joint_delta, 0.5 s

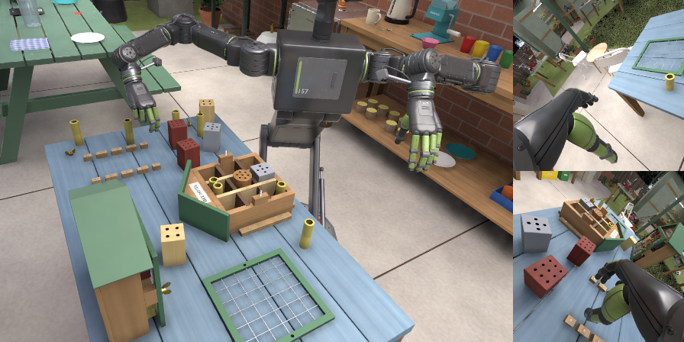R joints 82 130 -89 101 130 -70 -73, 176 -563 122, 1 0 -100, 81 58 1, 59, tips 16 9 125, 23 84 125, 6 83 125, -10 40 67, -22 39 60. L joints 107 45 -84 109 -105 87 -116, 500 161 268, 0 0 -100, -100 0 0, 96, tips 15 12 123, 21 -106 124, 4 -106 125, -13 -107 122, -28 -104 102. Torso joints 359. Base. Camera 1280 -285 771, -80 7 -60, 3 100 8

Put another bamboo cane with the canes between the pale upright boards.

R522507483311517420402499t500500500i500500500m499499500r500500500l500500500 L500501500500500500499500 B500500500
